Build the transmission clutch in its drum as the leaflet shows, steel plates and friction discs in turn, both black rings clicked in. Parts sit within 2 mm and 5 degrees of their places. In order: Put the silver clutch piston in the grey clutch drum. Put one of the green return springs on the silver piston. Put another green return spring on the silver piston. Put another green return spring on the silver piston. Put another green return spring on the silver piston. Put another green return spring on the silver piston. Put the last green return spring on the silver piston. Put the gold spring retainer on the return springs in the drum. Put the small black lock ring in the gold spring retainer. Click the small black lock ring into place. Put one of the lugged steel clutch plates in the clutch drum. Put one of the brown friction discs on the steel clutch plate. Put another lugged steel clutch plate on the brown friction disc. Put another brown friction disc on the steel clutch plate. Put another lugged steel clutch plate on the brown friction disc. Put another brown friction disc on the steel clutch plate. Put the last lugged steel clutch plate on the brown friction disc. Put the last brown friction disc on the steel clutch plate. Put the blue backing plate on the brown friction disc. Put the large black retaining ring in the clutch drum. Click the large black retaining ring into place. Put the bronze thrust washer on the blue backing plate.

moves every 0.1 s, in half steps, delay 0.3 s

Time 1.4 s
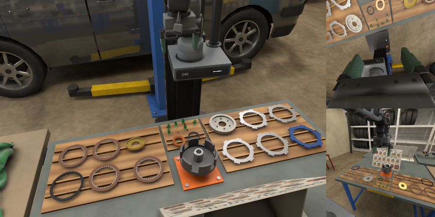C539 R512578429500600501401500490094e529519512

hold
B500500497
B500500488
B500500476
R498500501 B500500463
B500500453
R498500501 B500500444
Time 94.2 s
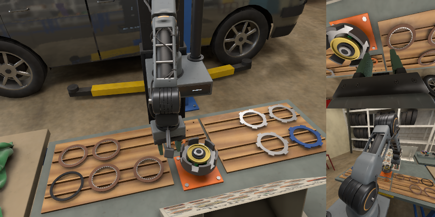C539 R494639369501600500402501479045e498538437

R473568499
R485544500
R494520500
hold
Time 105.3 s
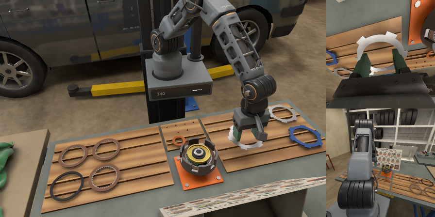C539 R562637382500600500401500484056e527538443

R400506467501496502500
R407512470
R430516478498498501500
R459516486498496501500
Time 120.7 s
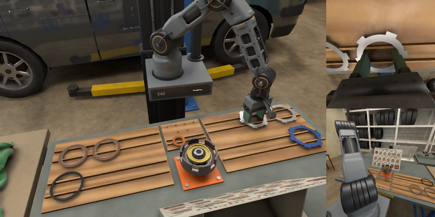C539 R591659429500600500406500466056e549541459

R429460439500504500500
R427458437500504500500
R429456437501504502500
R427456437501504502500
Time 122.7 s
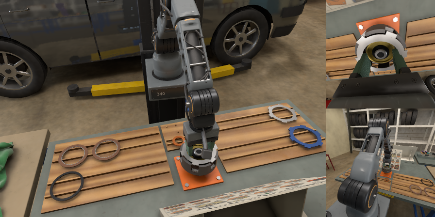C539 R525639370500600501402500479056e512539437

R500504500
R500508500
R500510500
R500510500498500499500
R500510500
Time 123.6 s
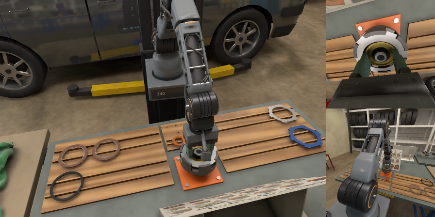C539 R525643370500600500402500479056e512540436

hold
R500500500500500500492
hold
hold
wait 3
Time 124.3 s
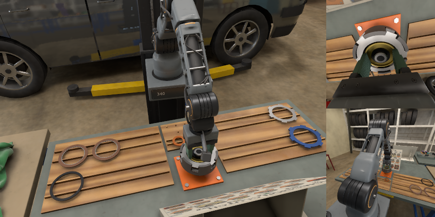C539 R525643370500600500402500479048e512540436

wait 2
R500494500
R500486500
R500480500
R496476501500500500497
R477476506
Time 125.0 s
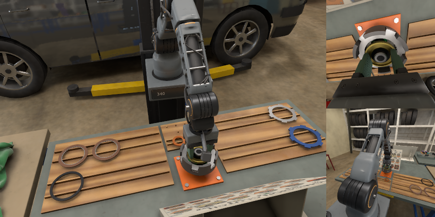C539 R525642370500600500402500479048e512540437

R452480513
R425488521
R404496526
R396502530
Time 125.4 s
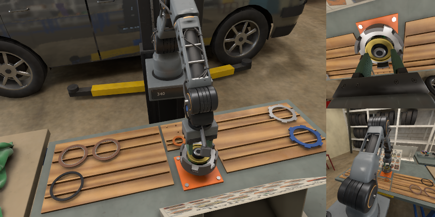C539 R522637371500600500402500479045e510536440

R398506530
R400514527
R398522528
R400530527
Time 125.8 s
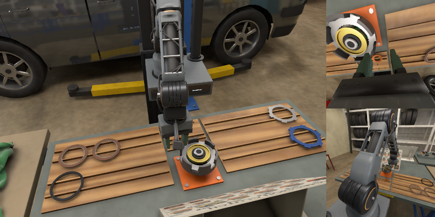C539 R501636377501600500402501479045e500533444

R404536528
R404542526
R404542526
R405540526
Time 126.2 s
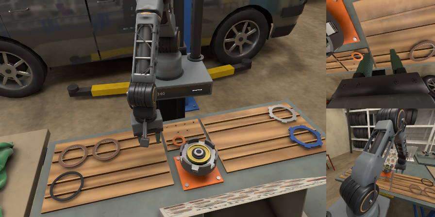C539 R479641383501600500402501479045e490534444

R404540526
R405540526
R411536524
R434528518
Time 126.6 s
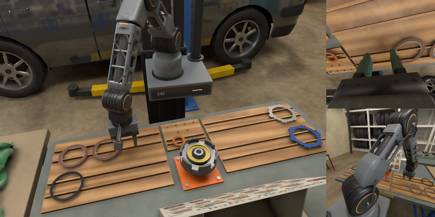C539 R456652389501600500402501479045e479539442

R458518512
R481508505
hold
hold
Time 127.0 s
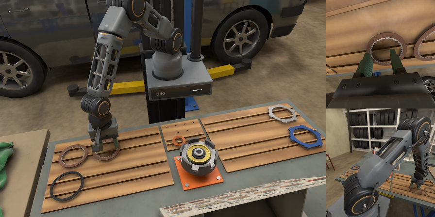C539 R441658393501600500402501479045e470544441

hold
hold
R499510498501500502500
R499520498
R499520498
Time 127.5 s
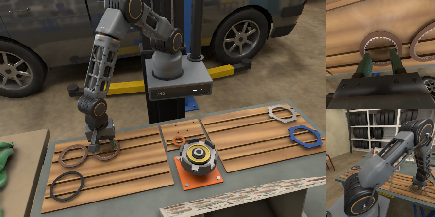C539 R440658394501600500402501479045e470544441

R500514500500500500511
R500508500
hold
hold
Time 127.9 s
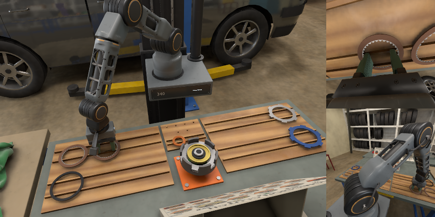C539 R440662393500600500402500479045e469547439

hold
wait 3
R500486500
R506470498
R527464493
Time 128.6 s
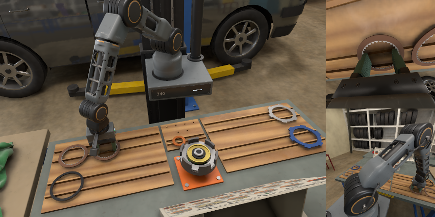C539 R440662393500600500402500479054e469547439

R554468485
R577464479
R589458476
R593456475
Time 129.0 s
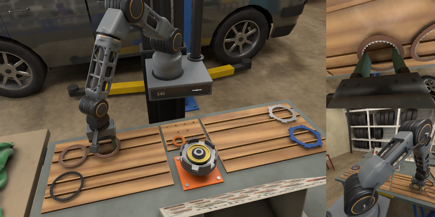C539 R444657392500600500402500479054e473542441

R595458474
R595458474
R595458474
R596458472
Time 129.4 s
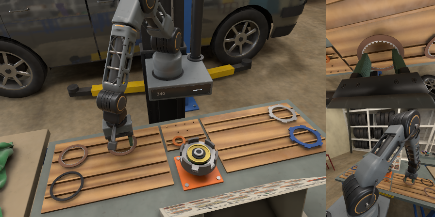C539 R463648387499600500402499479054e485536443

R596464472
R598476473
R600484471
R602494470
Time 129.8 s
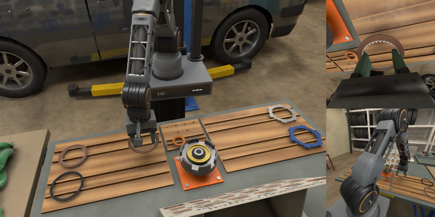C539 R484638381499600500402499479054e496532445

R602500470
R600508473
R593512475
R569516481
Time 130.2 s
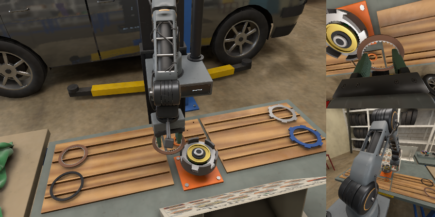C539 R507636375499600500402499479054e505534442

R540516487
R517510493
hold
hold
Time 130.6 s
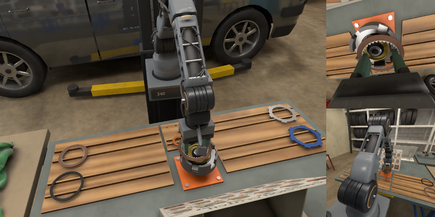C539 R524639371499600500402499479054e512539438

hold
hold
R500504500
R500508500
R500510500
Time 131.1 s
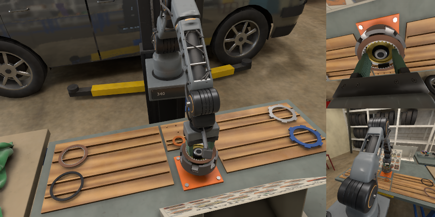C539 R525639370499600500402499479054e512539437

R500510500
R500510500
R500510500
hold
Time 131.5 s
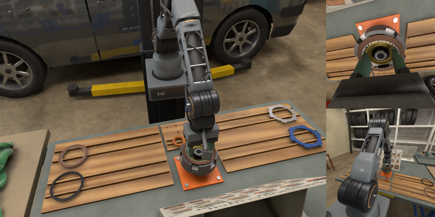C539 R525641370499600500402499479054e513540437

hold
hold
R500500500500500500492
hold
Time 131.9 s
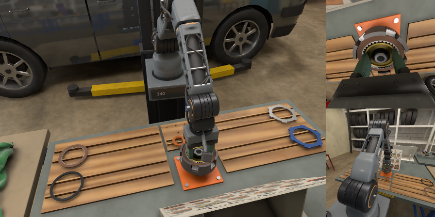C539 R526643370499600500402499479054e513541436

hold
hold
hold
hold
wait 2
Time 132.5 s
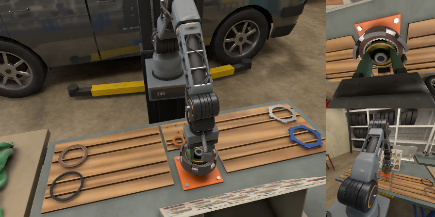C539 R526643370499600500402499479046e513541436

R500492500
R500486500
R498480501
R503476503500500500503
R518476514
R538480527500498500500
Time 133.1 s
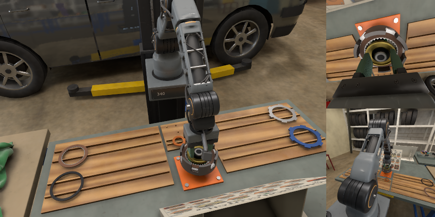C539 R526641370499600500402499479046e512539437

R562488539
R580496551
R586502557500498500500
R586504557
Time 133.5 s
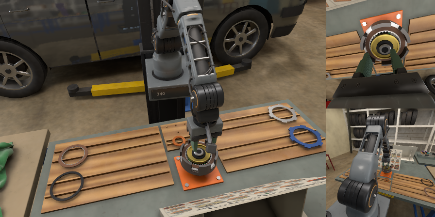C539 R531636374499600500402499479049e515536442

R586508555502498499500
R586512555
R586516555
R583522554499498498500
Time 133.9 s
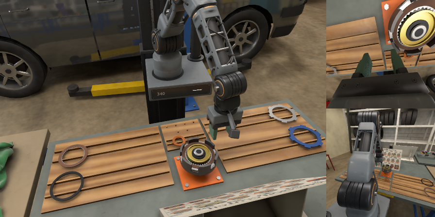C539 R553637388499600500403499477049e524534448

R583526554
R583526554
R583524554502498499500
R583526554
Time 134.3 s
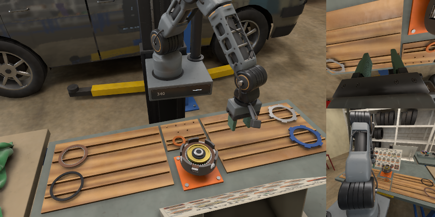C539 R569641399499600500403499476049e533535451

R583526554499498498500
R583526554499498498500
R583524554
R584526556502498499500
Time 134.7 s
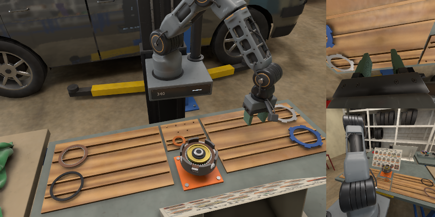C539 R587647411499600500403499475049e543539455

R583526554
R583526554499498498500
R581524553499498498500
R575522548
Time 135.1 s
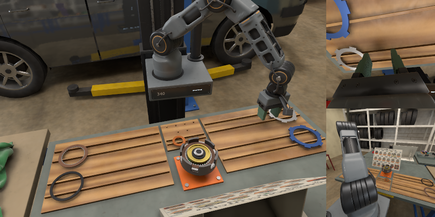C539 R608653425499600500403499474049e554547459

R556516537
R535512523499498498500
R517504510
hold
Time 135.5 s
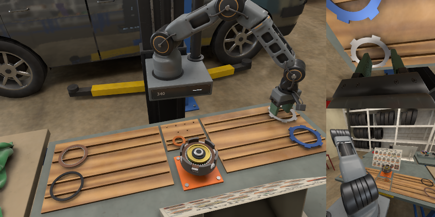C539 R623657435499600500404499473049e563555463

R500500500502500499500
hold
hold
hold
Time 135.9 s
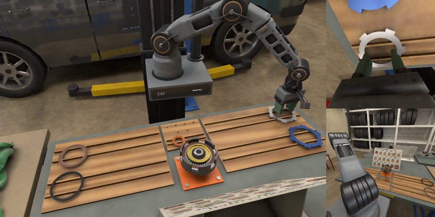C539 R626659437500600500404500472049e564556464

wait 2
R500508500
R500518500499500502500
R500520500
R500516500500500500510
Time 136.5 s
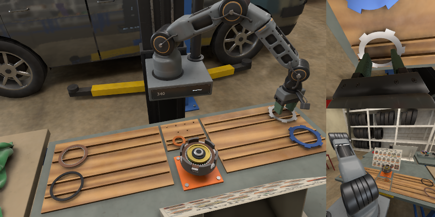C539 R626659437500600500404500472049e565557464

hold
R499502498
hold
hold
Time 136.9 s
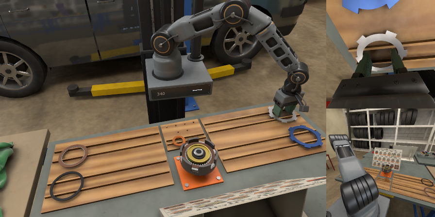C539 R626663437499600500404499472049e566559464

hold
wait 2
R500486500
R495470497
R474468482
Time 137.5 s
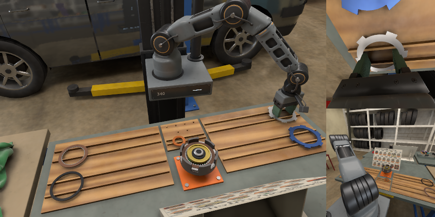C539 R626663437499600500404499472056e566559463

R447476465
R427474452500502500500
R412470445
R407468442500502500500
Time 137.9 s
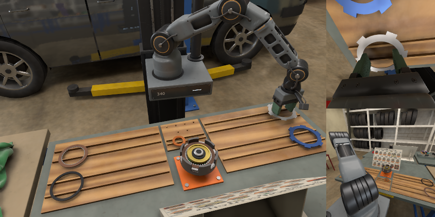C539 R618656431500600500404500472056e561553462

R407470440
R409470440
R411470441501502502500
R409470440
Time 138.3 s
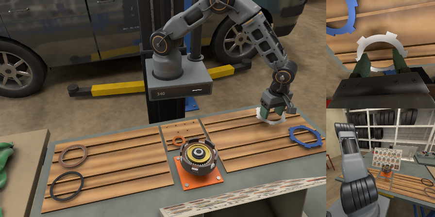C539 R601650420500600500404500474056e549543457

R409470440500502500500
R411470441498502501500
R409470440499502502500
R409472440501502502500
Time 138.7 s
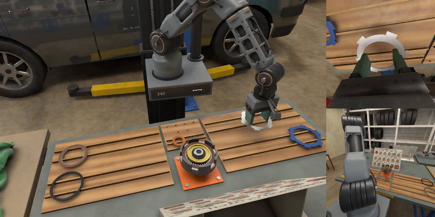C539 R581644407500600500403500475056e538537453

R409474440
R409480440500502500500
R406486439
R404494437499502502500
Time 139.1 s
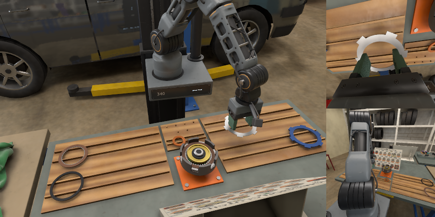C539 R558637392500600500403500476056e527533450

R406500437499502502500
R409506440500502500500
R414512445500502500500
R434516456
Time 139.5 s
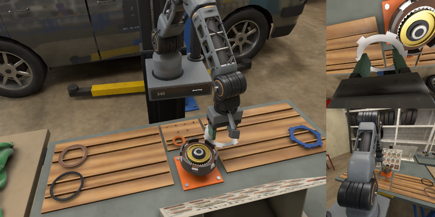C539 R540636380500600500403500477056e518535444

R462516473
R482510488
hold
hold
